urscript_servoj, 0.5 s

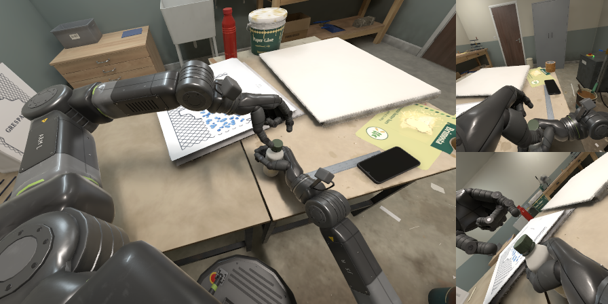R joints 31 12 -47 109 -141 29 -108, 442 159 827, -14 98 -12, 99 14 0, 0, tips 17 42 120, 23 51 122, 5 37 116, -12 44 117, -28 84 110. L joints 100 68 -82 129 84 -41 51, 444 108 932, -6 -55 -83, -91 38 -18, 30, tips 15 -16 124, 15 -78 125, 6 -43 74, -10 -40 66, -21 -39 60. Torso joints 166. Camera 155 45 1237, 48 38 -79, 51 -85 -10
servoj([0.5420, 0.2032, -0.8185, 1.8992, -2.4562, 0.5079, -1.8782]) # right
rq_move(255) # right
set_thumb([0.017, 0.042, 0.120]) # right
set_index([0.023, 0.051, 0.122]) # right
set_middle([0.005, 0.037, 0.116]) # right
set_ring([-0.012, 0.044, 0.117]) # right
set_little([-0.028, 0.084, 0.110]) # right
servoj([1.7521, 1.1825, -1.4328, 2.2528, 1.4674, -0.7078, 0.8962]) # left
rq_move(176) # left
set_thumb([0.015, -0.016, 0.124]) # left
set_index([0.015, -0.078, 0.125]) # left
set_middle([0.006, -0.043, 0.074]) # left
set_ring([-0.010, -0.040, 0.066]) # left
set_little([-0.021, -0.039, 0.060]) # left
set_torso([0.166])

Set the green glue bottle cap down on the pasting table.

servoj([0.5408, 0.2047, -0.8214, 1.8932, -2.4498, 0.4982, -1.8814]) # right
set_thumb([0.018, 0.069, 0.107]) # right
set_index([0.020, 0.037, 0.116]) # right
set_middle([0.006, 0.030, 0.111]) # right
set_ring([-0.011, 0.042, 0.116]) # right
set_little([-0.027, 0.084, 0.110]) # right
servoj([1.8468, 0.9890, -1.4061, 2.0282, 1.8677, -1.0126, -0.0086]) # left
set_ring([-0.010, -0.040, 0.065]) # left
set_torso([0.167])
